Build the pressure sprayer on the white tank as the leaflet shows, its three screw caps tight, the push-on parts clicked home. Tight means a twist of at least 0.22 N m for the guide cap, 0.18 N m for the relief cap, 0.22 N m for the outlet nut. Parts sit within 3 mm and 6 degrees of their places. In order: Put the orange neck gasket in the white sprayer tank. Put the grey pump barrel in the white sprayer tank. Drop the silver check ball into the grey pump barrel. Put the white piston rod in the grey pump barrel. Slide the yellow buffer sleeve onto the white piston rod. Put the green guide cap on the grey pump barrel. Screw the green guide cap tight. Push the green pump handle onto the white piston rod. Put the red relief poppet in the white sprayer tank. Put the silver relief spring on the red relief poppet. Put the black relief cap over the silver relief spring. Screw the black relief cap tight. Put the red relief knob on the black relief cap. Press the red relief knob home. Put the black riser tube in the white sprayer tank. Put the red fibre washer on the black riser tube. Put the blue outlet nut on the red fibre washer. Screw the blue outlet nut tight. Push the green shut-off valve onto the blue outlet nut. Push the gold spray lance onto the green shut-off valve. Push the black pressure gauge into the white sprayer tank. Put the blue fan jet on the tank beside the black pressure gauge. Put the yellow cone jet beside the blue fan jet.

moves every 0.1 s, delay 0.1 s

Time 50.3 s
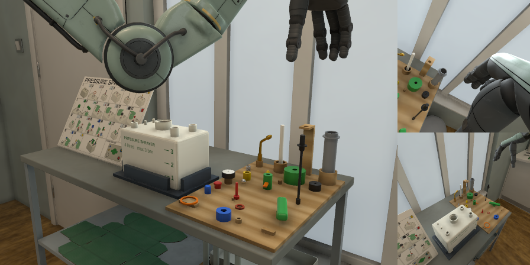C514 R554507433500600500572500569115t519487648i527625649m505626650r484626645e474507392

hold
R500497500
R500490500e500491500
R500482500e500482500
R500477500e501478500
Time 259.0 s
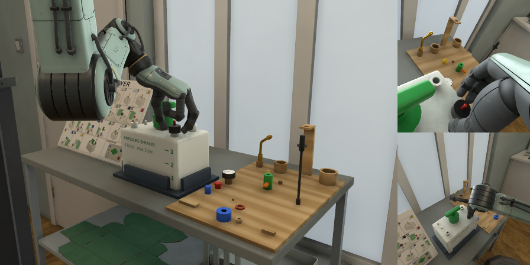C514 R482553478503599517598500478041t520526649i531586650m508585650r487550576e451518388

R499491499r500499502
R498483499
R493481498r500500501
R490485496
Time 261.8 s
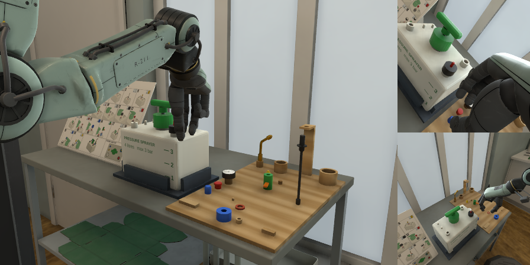C514 R489552454496600506522495597032t520531648i531582650m508582650r487548580e437516354

R513517498498474498500
R518527506498474498500
R522535514498475499500
R523540520498480499500
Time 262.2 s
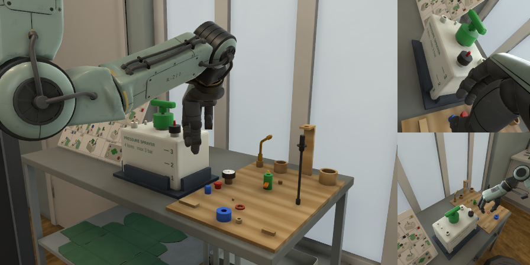C514 R496561454498600502482497598032t520531648i531582650m508582650r487548580e443519365

R523541524499484498500
R521539524500487499500
R519535523500489499500
R515529518500492498500
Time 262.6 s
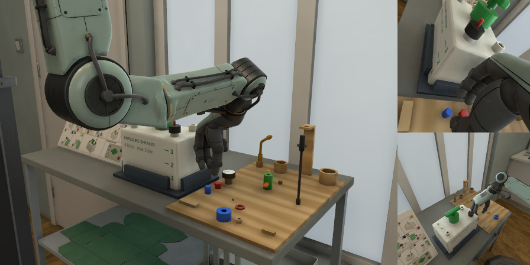C514 R506579464498600500459499591032t520531648i531582650m508582650r487548580e458519379

R510520513500494498500
R504510506
hold
hold
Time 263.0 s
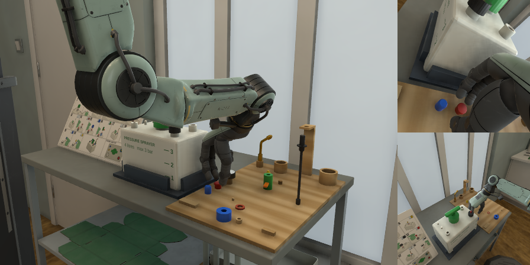C514 R510587469500600500452500588032t520531648i531582650m508582650r487548580e466517387

hold
R502504508
R504509515
R503511512
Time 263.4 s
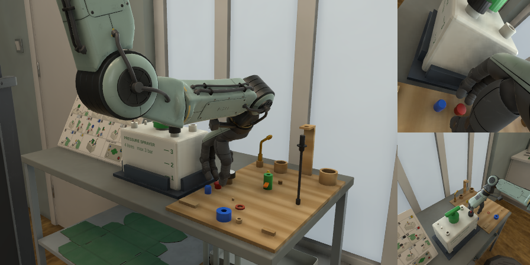C514 R510588471500600500453500588032t520531648i531582650m508582650r487548580e467517388

R501512504
R500507500
hold
R500500499
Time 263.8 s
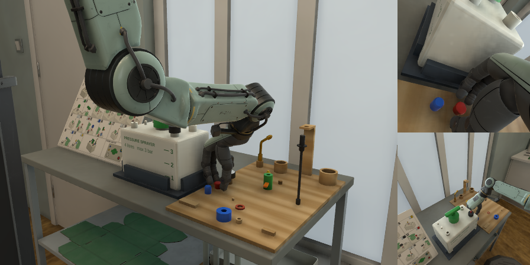C514 R511592473500600500453500588032t520531648i531582650m508582650r487548580e469516390

hold
Rt500501500i500499500m500498499
Rt500504500i500496500m500494499
Rm500495500
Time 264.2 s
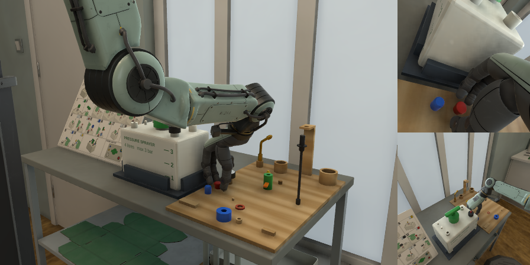C514 R511592473500600500453500588031t520531648i531581650m508580650r487548580e469516390

Ri500496500m500496500
Rt500503500i500496500m500496500
Ri500496500m500495500
Rt500503500i500496500m500496500
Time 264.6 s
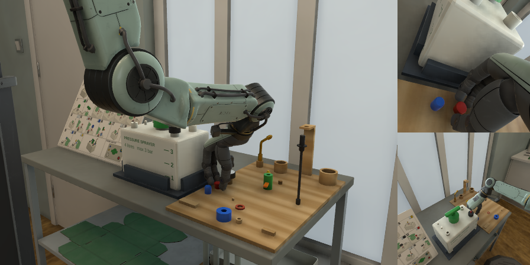C514 R511592473500600500453500588020t520536648i531576650m508574650r487548580e469516390

Rt499503500i500496500m500495500
Rt499503500i500496500m500495500
Rt500498500i500495500m500501500
Rt500502500i500499500m500499500
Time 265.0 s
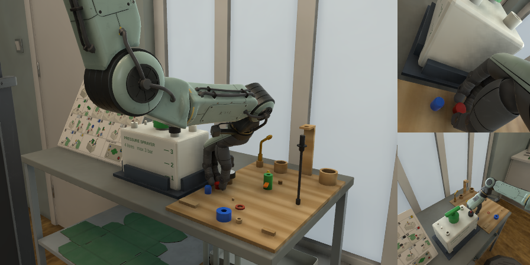C514 R511592473500600500453500588016t519536649i531571650m508570650r487548580e469516390

Rt501507498i499499499m500497498r500500499
Rt501510498i499499499m500496498r500500496
Rt501507498
Ri500497499r500500496
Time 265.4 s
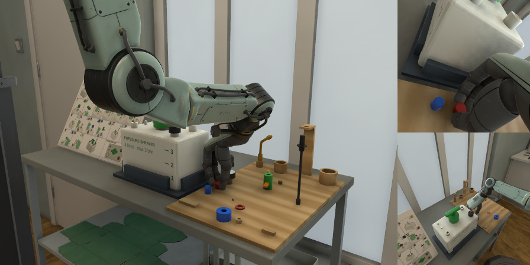C514 R511592473500600500453500588014t520538648i530572650m508570650r487549576e469516390

R500498500r500500497
R500492500t500506499r500500497
R498483498r500501497
R494474493500501501500
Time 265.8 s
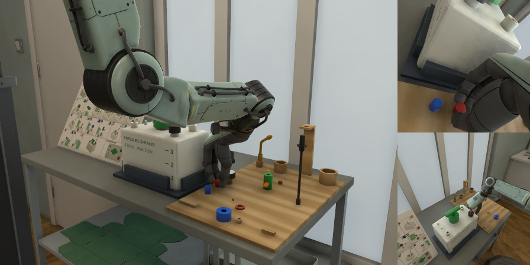C514 R511589473500600500453500588014t520538648i531571650m508570650r487549573e469516390

R490467487500503501500t500507498r500501497
R486461482500505500500t500508498i499497499m500496499r500501497
R483457479500505500500t500509498i499496499
R482455478499505501500t500509497m500495498r500501498
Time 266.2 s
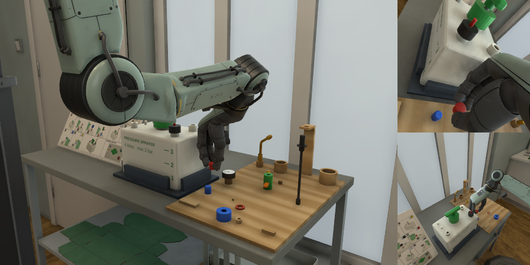C514 R506573467500600501457500590014t520538648i531572650m508570650r487550569e462518383

R483455478499506501500r500501498
R482455479499509501500
R480456482499512501500
R479461489499517500500
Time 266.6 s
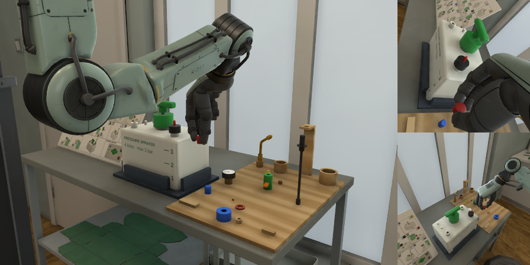C514 R498553458500600500468500595014t520538648i531572650m508570650r487551567e453519375

R479470497500522500500
R482482505500524501500
R486492511500525501500
R488497515500525500500
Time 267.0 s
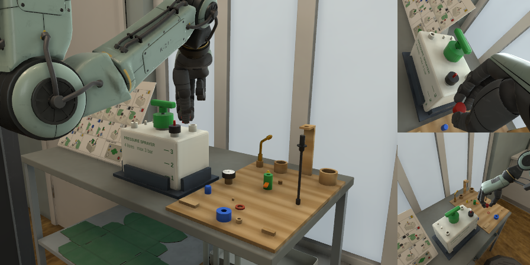C514 R489542457500600500501500600014t520538648i531572650m508570650r487551567e446519366

R488499516500525500500
R489500517500525500500
R489500518500524500500
R491500523500524500500
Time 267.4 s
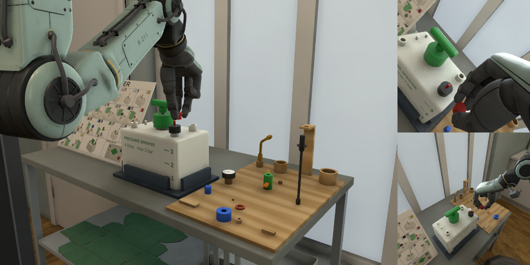C514 R484542466500600499543501590014t520538648i531572650m508570650r487551567e448519363

R493500528501523500500
R496500529501517500500
R499500525500511500500
R500500514500506500500
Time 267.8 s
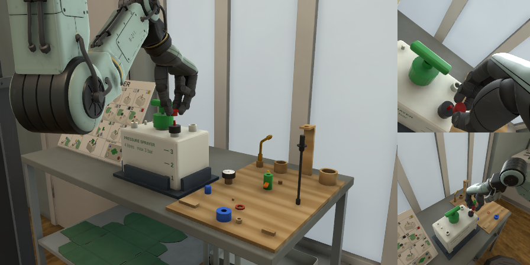C514 R482542478500600500565500576014t520538648i531572650m508570650r487551567e452519374

hold
R500499499t500507499
Rt500506499i500497499m499497499
R501501500r500500501
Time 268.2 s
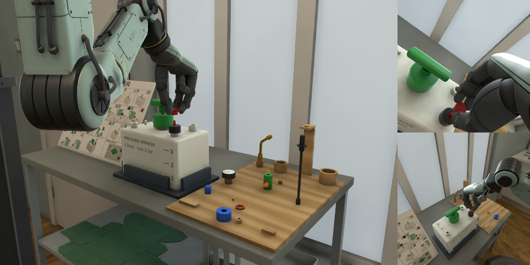C514 R482542478500600500567500574014t520538648i531571650m508570650r487551567e452519376

R501506499
R500510498
R500510498
R500508499
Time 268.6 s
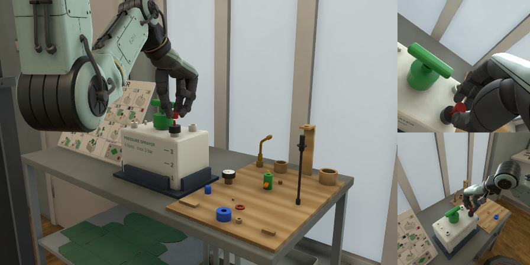C514 R482545478500600500567500575014t520538648i531571650m508570650r487551568e452519374

R500507499
R500507500
hold
hold
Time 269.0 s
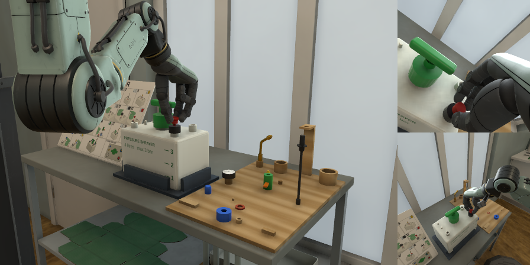C514 R482547478500600500566500575014t520538648i531571650m508569650r487551568e451519373

Rt501508498i499497499m500497499
Rt501509498i499496499
R500501500t500507498i499497499
Rt500502500i500499500m500499500
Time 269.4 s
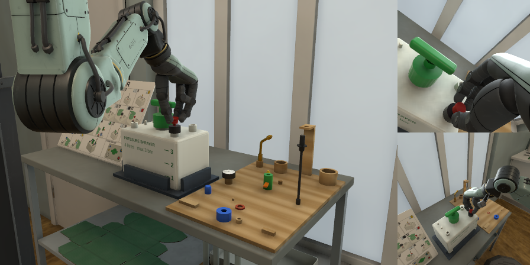C514 R482547478500600500567500575013t520538648i531571650m508569650r487551568e451519373

Rt500499500i500501500m500501500
hold
Rt500499500i500501500m500502500
Rt500499500i500501500
Rt500497500i500503500m500504500
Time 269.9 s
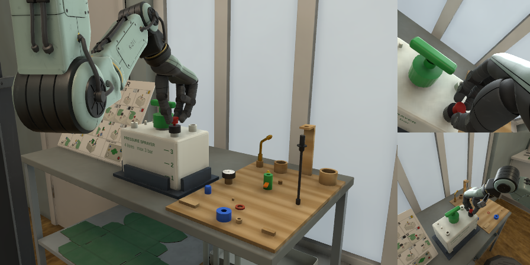C514 R482548478500600500567500575017t520536649i531573650m508571650r487551568e451519373

Rt500495500i500505500m500504500
Rt500497500m500505500r500499502
Rt500499500m500505500r500498506
R500498500t500502500r500499506
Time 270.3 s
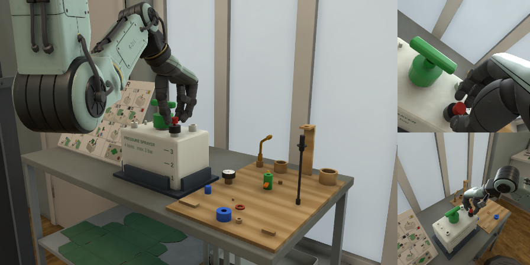C514 R482548478500600500567500575026t519532649i531577650m508576650r487551569e451519373

R500491499r500499507
R498484497501500499500i499501500r500499506
R492489492504500497500
R487498487506500495500
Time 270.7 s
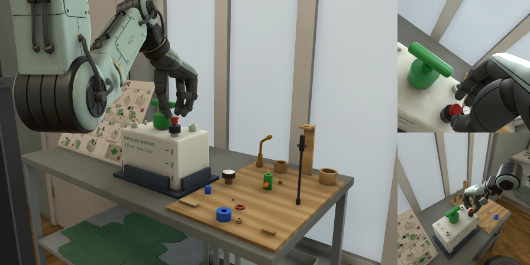C514 R481543477501600501567498575026t520534649i531578650m508579650r487549578e451519373

R491500490505500496500r500500501
R497500496
hold
hold
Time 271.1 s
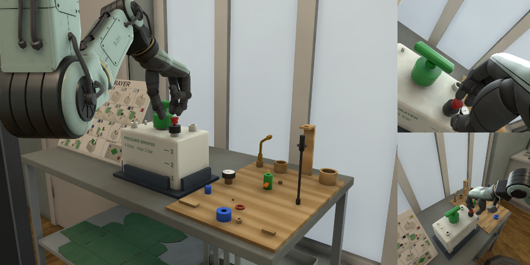C514 R478543474506600507566491574026t520534649i530579650m508579650r487549579e451519364

hold
hold
R499499498
hold
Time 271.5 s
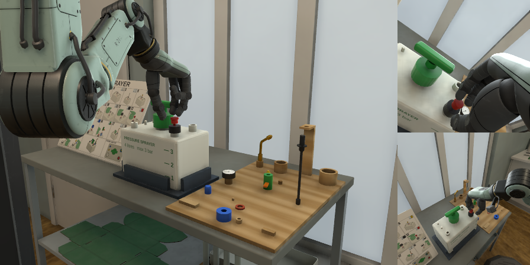C514 R478543474505600507566491574026t520534649i530579650m508579650r487549579e451519364

hold
hold
R500502501
R499504501
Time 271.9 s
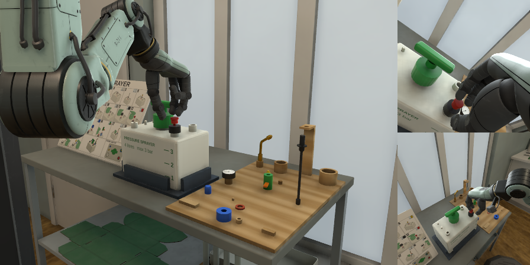C514 R478543474505600507566491574026t520534649i530579650m508579650r487549579e451519364

R499505500
R500505500
R500507500m501500500
R500509500
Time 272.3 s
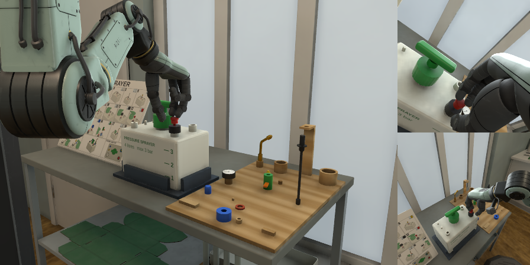C514 R478545474506600507566491574025t520534649i530578650m508578649r487549579e451519364

R500511499m501501501
R500513499i501501501
R500515499m500502502
R500516498
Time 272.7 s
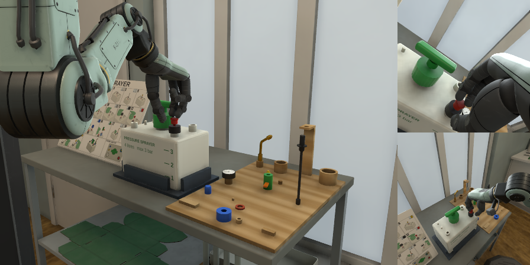C514 R478545475507599509566489574024t520534649i530577649m508577648r487549579e451519363

Ri501503501m500503503
Rm500504503
Ri501504501
hold
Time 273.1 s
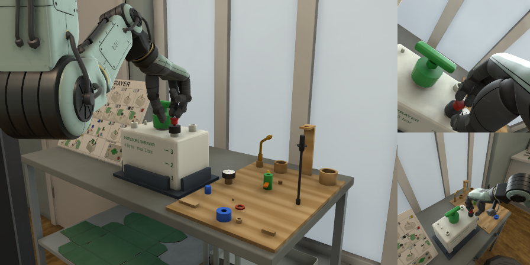C514 R478545475507599510566488574024t520534649i531577649m508577648r487549579e451519363

Ri501504502m500505504
R499512499i501505502m500505504
R499507499m500506504
R500503499
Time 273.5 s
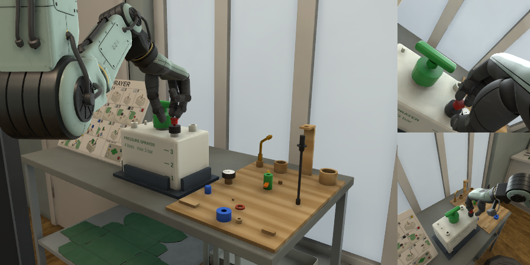C514 R478545474507599509566488574025t520534649i531578650m508578649r487549579e451519363

R501500500
R504498504496500503500
R507497507495500504500i500499499
R509500510495500504500i499497499
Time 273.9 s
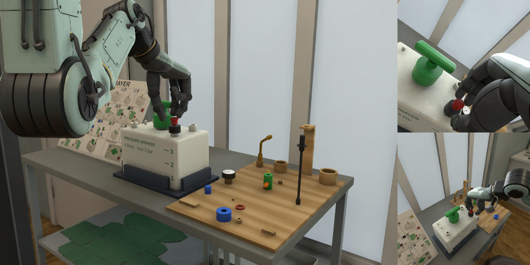C514 R479544475504600505566494574029t520534649i531582651m508581652r487549579e451519365

R509504510495500504500m500498499
R505509506m500497498
R501511502m500497498
R500508499
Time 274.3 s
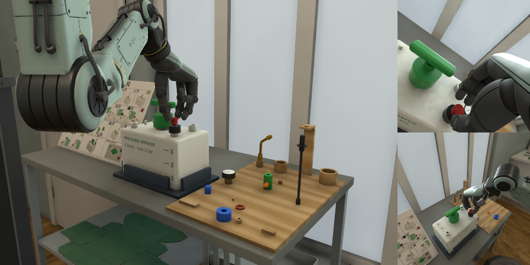C514 R482547478500600499567501575027t520534649i531579650m508580651r487549579e452519374

Rm500499499
hold
hold
hold
